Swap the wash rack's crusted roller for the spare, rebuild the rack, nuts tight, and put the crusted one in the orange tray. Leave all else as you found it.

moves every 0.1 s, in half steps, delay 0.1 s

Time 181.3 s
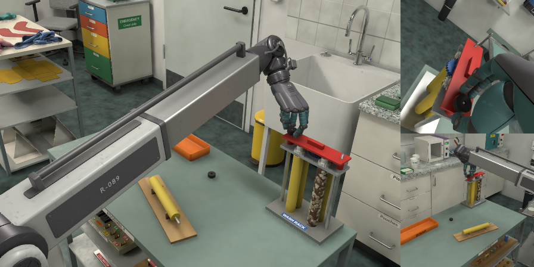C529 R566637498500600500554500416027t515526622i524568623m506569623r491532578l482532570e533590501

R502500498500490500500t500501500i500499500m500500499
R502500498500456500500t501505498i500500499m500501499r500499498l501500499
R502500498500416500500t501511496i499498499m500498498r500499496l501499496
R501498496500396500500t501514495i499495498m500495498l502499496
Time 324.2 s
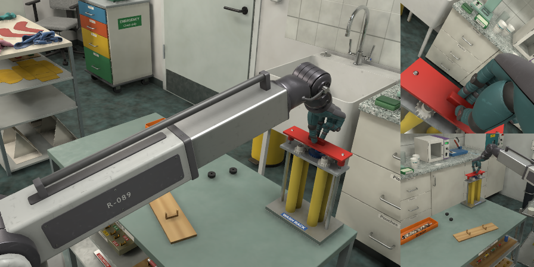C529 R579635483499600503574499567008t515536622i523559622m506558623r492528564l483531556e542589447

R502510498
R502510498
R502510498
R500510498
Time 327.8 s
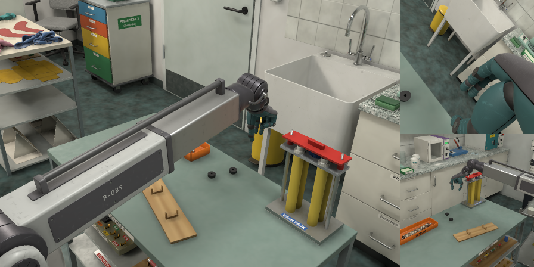C529 R543660527499600501549500587038t515521622i524574623m507574623r491532578l482532570e516613483

R463588545500486500500
R467590540500486500500
R467592538502484500500
R475586529502482500500
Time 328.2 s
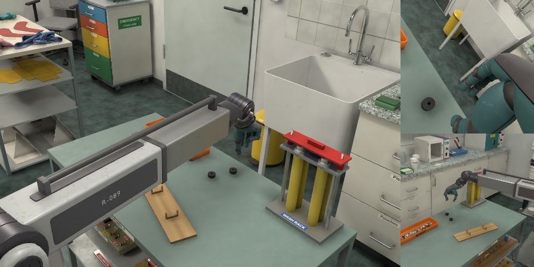C529 R535679537499600500539500592038t515521622i524574623m507574623r491532578l482532570e513629491

R483576521500480500500
R492550510500486498500
R498526502
R500510498
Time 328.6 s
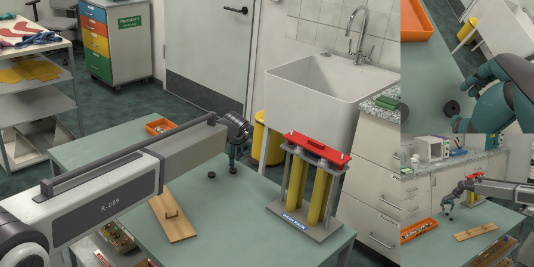C529 R532693541500600500529500596038t515521622i524574623m507574623r491532578l482532570e513640493

hold
hold
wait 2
R502508498
R502518498500498500500
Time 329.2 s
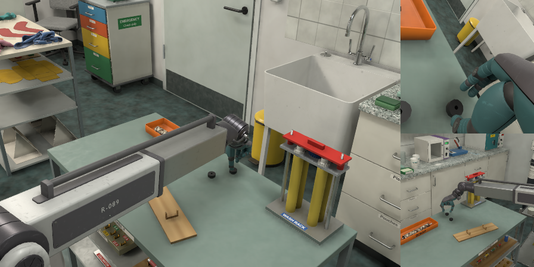C529 R532694541500600500529500596038t515521622i524574623m507574623r491532578l482532570e513641493

R502524498
R502526498
R502520498
R502512498
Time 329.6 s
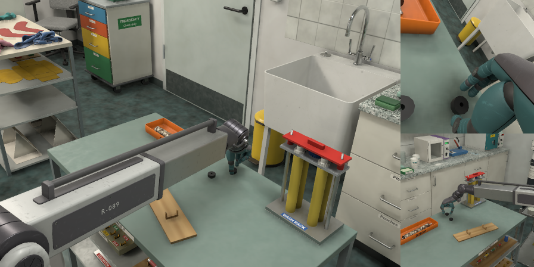C529 R532700541500600500528500596038t515521622i524574623m507574623r491532578l482532570e513645493

hold
hold
hold
Rt500504500i500494500m500497500
Rt500505500i500492500m500495500
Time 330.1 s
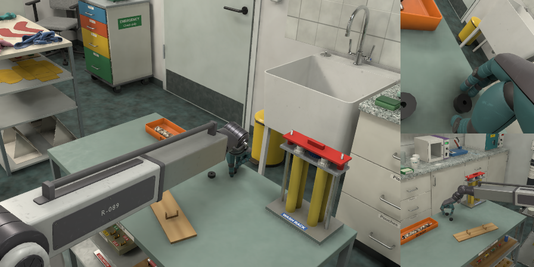C529 R532701541500600500528500596034t515523622i524571623m506573623r491532578l482532570e513646493

Rt500505500i500492500
Rt500504500i500492499m500495500
Rt500504500i500492499m500495500
Rt500504500m500495500
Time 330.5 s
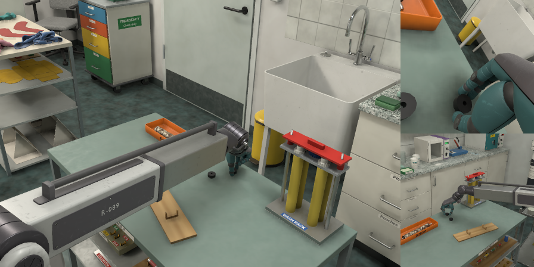C529 R532701541500600500528500596023t515527622i524563623m506567623r491532578l482532570e513646493

Rt500499500i499501500m500495500
Rm500495500
Rt501505499i499497500m500499500
Rt501513497i499493499m500498499r500499497l501500498
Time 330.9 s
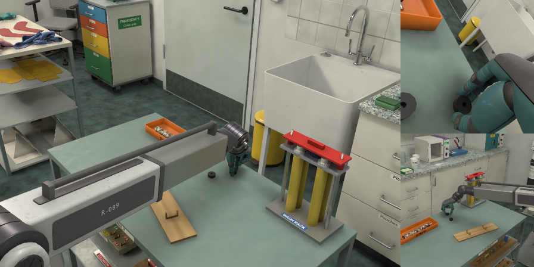C529 R532701541500600500528500596023t515526622i523563623m507563623r491532578l482532570e513646493

Rr500499496l501499496
Rt501512497m499496498r500499496l502499496
Rt502512497i499494499m499495498r500499496l502499496
R500488498t502513496r500499496l502500496
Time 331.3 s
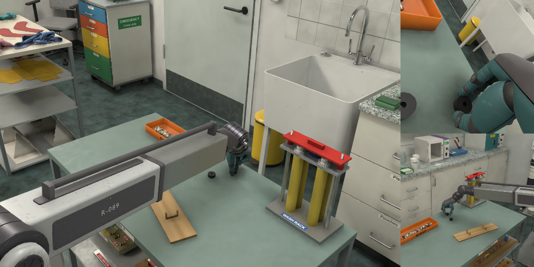C529 R532701541500600500528500596020t514528622i524562623m506564623r491531574l483531565e513646493

R500476498m500495498r500499496l501499496
R502472498i499493499r500499496l501499496
R502478500r500499496l500499496
R502486500r500499496
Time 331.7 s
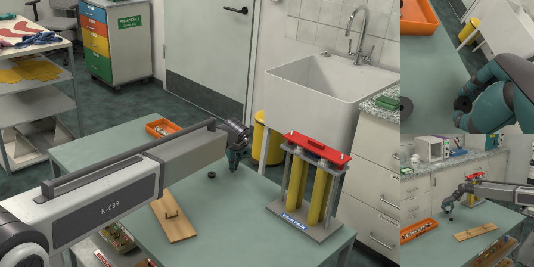C529 R532696541500600500528500596020t515528622i524562623m506564623r492529570l484530560e513642493

Rt502514496r500499496l500501498
Rm500494498r500500496
Ri499493498r500500496l500501499
R502498498t502515495r500500496
R503486497500498500500i499492498
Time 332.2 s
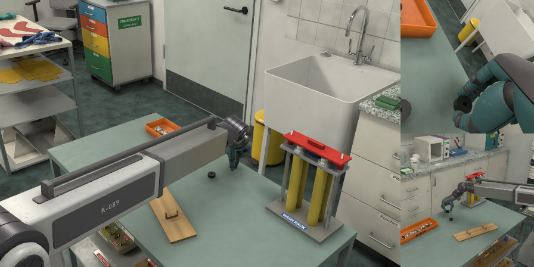C529 R532695541500600500528500596020t515528622i524562623m506564623r492529565l483531557e513641493

R506470493500496500500
R514444483500492500500
R525422471500486502500
R536410459500486502500
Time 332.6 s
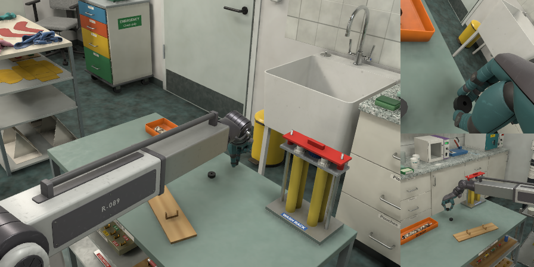C529 R534686538500600500523500597019t515529622i524562623m506564623r492529565l483531557e517631490

R541408456500488500500t501515495i498491498m500492497
R541410452500490500500
R541412452500490500500
R544414450500490502500
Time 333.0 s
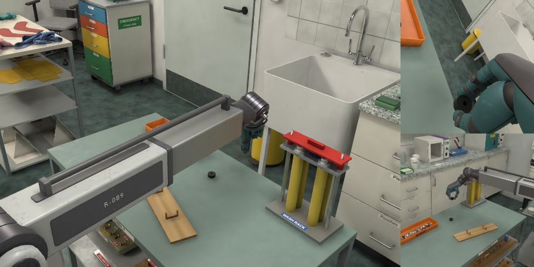C529 R542665527500600501514499599019t514528622i524561623m507564623r492529565l483531557e525615481

R544416450498490502500
R546416449498490500500
R547416447500492500500
R547418447500490500500
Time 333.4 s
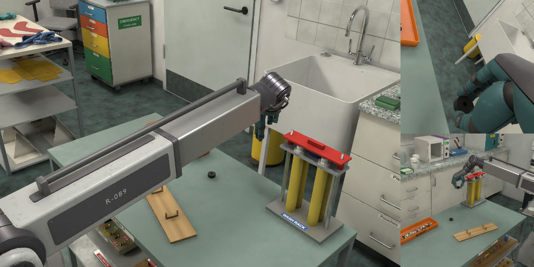C529 R550649518500600500507500600019t514528622i524561623m507564623r492529565l483531557e535599472

R547418445500490500500
R550422443500488502500
R550428443500486502500t503516495m499493497
R546452449500484500500
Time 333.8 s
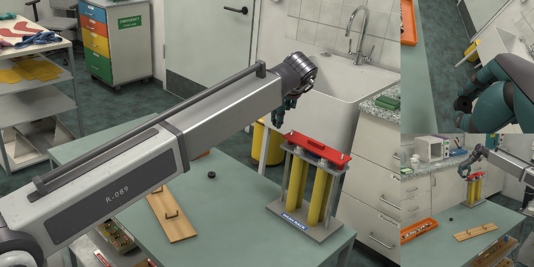C529 R560632506500600501499499600019t514528622i524561623m507564623r492529565l483531557e546585462

R539476455500482500500
R523498472498488500500
R508506492
R502508498
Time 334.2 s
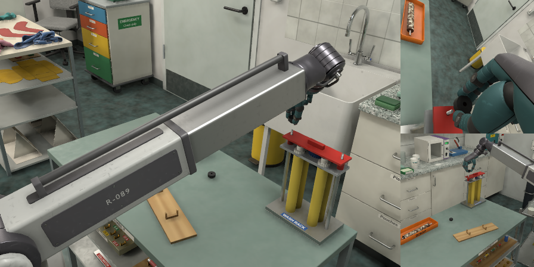C529 R566628499500600500489500599019t515528622i524561623m506563623r492529564l483531557e553582458

hold
hold
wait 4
R502502498500498502500
R502508498
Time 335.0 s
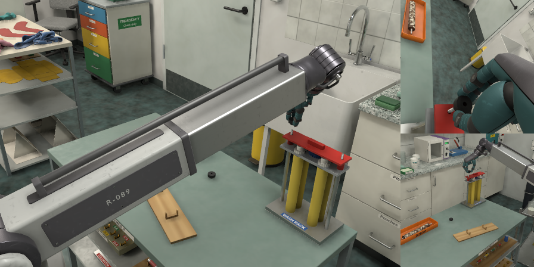C529 R566629499500600500488500599019t515528622i524561623m506563623r492529564l483531557e553583458

R502514500502496500500
R500516500502494500500
R502514498
R502508498500498500500
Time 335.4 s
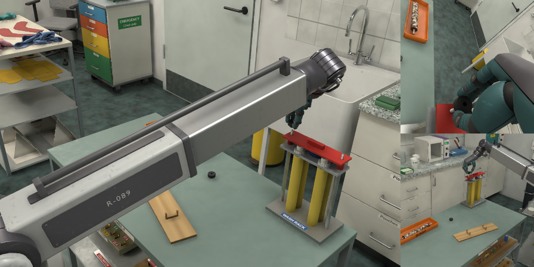C529 R566631499499600500485499599019t515528622i524561623m506563623r492529564l483531557e554586458

hold
R500500498
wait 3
R502500498
R502502498
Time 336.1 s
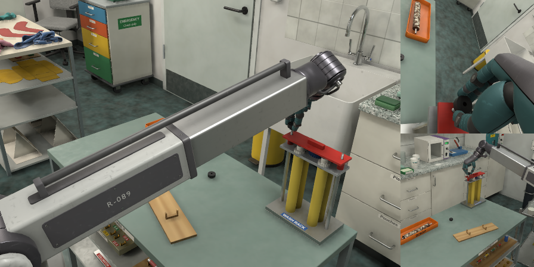C529 R566632499499600500485499599019t515528622i524561623m506563623r492529564l483531557e554586458

R502506498
R500508498
R500510498
R502510498
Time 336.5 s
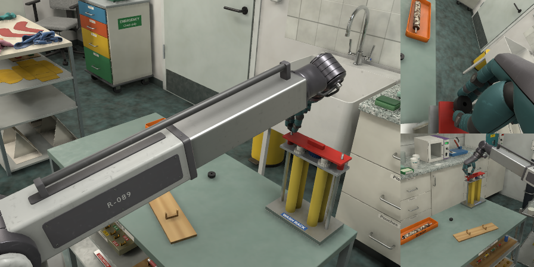C529 R566634499499600500485499599019t515528622i524561623m506563623r492529564l483531557e554588458

R502510498
R500510498
R500510498
R500508498
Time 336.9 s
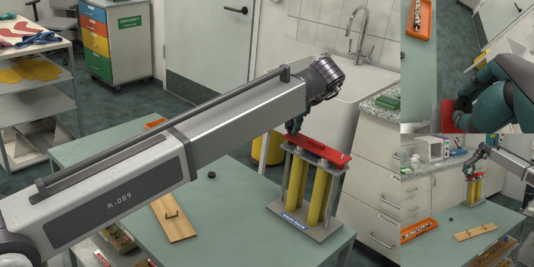C529 R566636499499600501485499599019t515528622i523561623m506563622r492529564l483531557e554590458

R500506498
R502500498
hold
hold
Rt501516495
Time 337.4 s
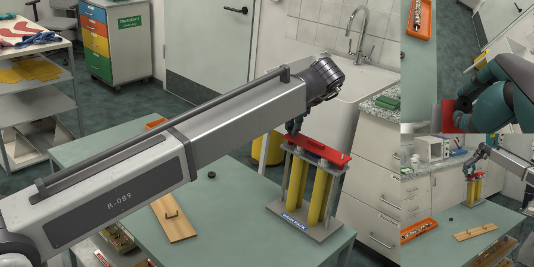C529 R566636499499600500485500599019t514528622i523561623m506563622r492529564l483531557e554590458

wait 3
R503502497500508498500
R503502497500544498500
R503502497500582500500
R503502497500602500500
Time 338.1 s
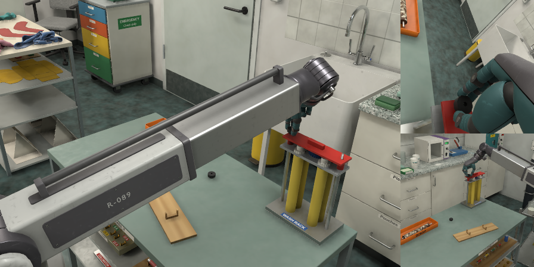C529 R566636499499600500525500597019t513529622i524561623m506564623r492529564l483531557e546590457

R502502498500606500500
R503502497502606500500
R503500497502606498500
R500500498500606498500
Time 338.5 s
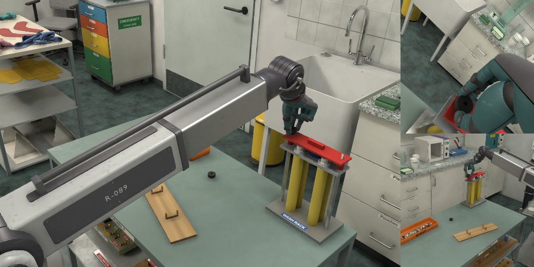C529 R566636499499600501581501559019t513529622i524561623m506564623r492529564l483531557e529590463

R500502498500604500500
R500502498500606500500t504515496
R500502498498606500500
R500502498498606500500
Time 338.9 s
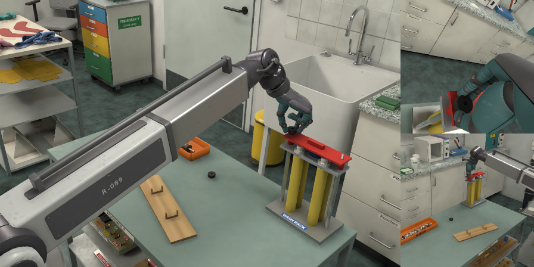C529 R567636499499600501599501486019t514529622i524562623m506565623r492529564l483531557e522590480

R500502498498606500500
R500502500500606502500
R500502500500600502500
R498502500498564502500
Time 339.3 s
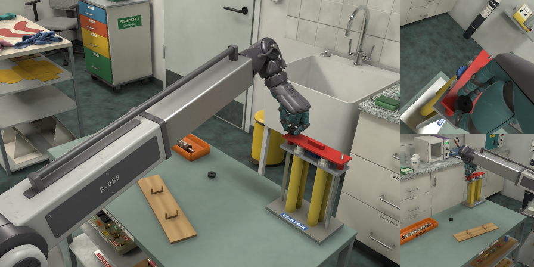C529 R567636498500600501562501422019t514529622i524562623m506564623r492529564l483531557e530589498

hold
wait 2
R500500500t501508498i499495499m500496499r500500499
R500500502t499500500i500499500m500499500r500500499
R498500502500498500500t500499500i500501500m500501500r499500500
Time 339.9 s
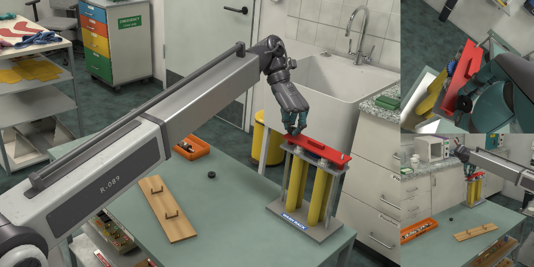C529 R567636498500600500554500416020t514528622i524562623m506565623r492529565l483531557e533589501

R498500500500490500500r499500500
R500500500500454500500t500499500i499500500m500501499r500500499
R500500500500416500500t500498500i499500500r500500499
R498498498500396500500t500495500i500505500m500505500r501500500l500500501
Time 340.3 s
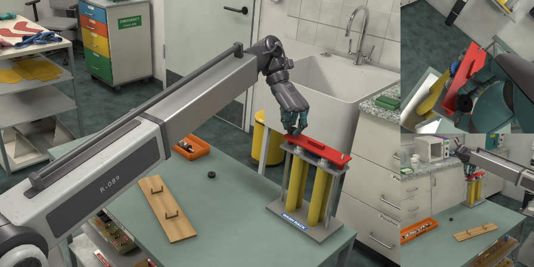C529 R567636499500600500578500437024t514527622i524565623m506567623r492529565l483531557e527590495

R498498498502392500500i500510499m500506500r500500503l500500502
R500498498502392498500i500510499r500502509l500500509
R501498496502392498500t501500500i500504499m500501500l500500506
R500498498500392498500i500499500r499501506l500501509
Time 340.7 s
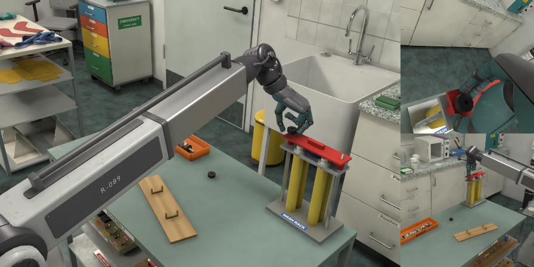C529 R566636499499600499600501502035t514523622i524574623m506572623r492530571l483531562e523590475

R503498497502392498500r499501505l500502507
R505498497502392498500r499501503l500501503
R505498497502392498500i500499500r500501502l500501502
R503498497502392500500r500500501l500501502
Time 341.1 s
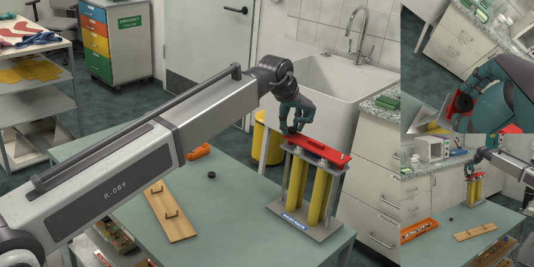C529 R566636499500600499561501579033t515524622i524572623m506572623r491531577l482532568e533590460

R505498497502394500500
R505498497502392502500
R504500499502398502500
R504498499502436502500l500500501
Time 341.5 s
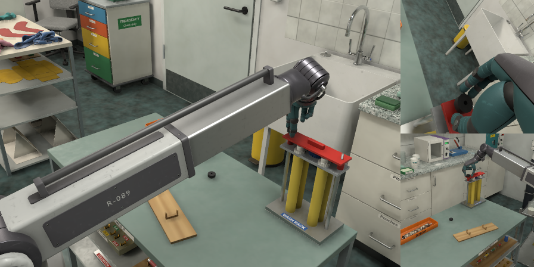C529 R566636498501600499497501600033t515524622i524572623m506572623r491531578l482533570e553590458

R502498498502476502500
hold
hold
R502500498t500502500i500499500m500499500
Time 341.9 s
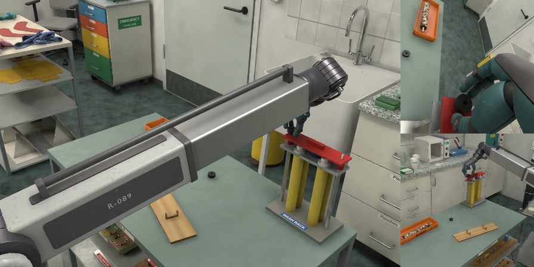C529 R566636499500600500478500598033t515524622i524572623m506572623r491531578l482532570e556590459

R500502498500502500500t500506500i500496500m500495500
Rt500509500i500492500m500492500
R500500498500508500500t500505499i500490499m500490500
R502498500500546500500t500500499i500495500m500495500
